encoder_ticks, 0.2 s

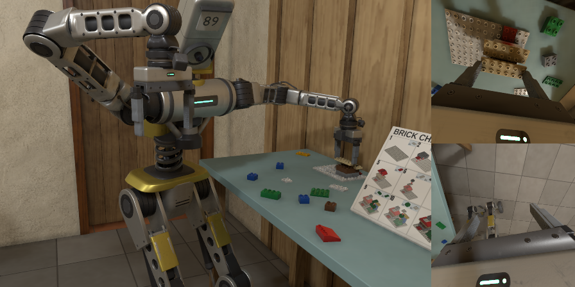R joints -13 129 30 103 -51 92 -151, 369 -321 344, 0 0 -100, 0 -100 0, 110. L joints 103 107 -108 86 -93 84 -129, 246 629 81, 0 0 -100, 95 -33 0, 89. Torso joints 350. Base. Camera 1036 -780 497, -72 65 -23, 67 74 1
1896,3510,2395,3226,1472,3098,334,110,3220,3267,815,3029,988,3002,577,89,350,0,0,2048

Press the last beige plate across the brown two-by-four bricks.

1897,3512,2396,3222,1474,3101,333,110,3241,3273,799,3033,980,3005,578,79,348,0,0,2048
